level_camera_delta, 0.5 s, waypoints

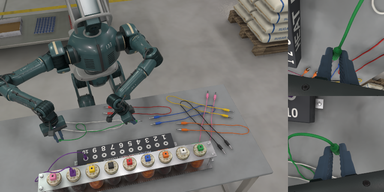R -427 1111 672, 8 99 -14, -86 0 -51, 14. L -63 1143 803, 40 91 10, -29 2 96, 14. Base. Camera 2050, 0 76 65, 100 1 0

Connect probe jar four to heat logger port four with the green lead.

R597482507483499489486 L520445479480445536486 B500500500
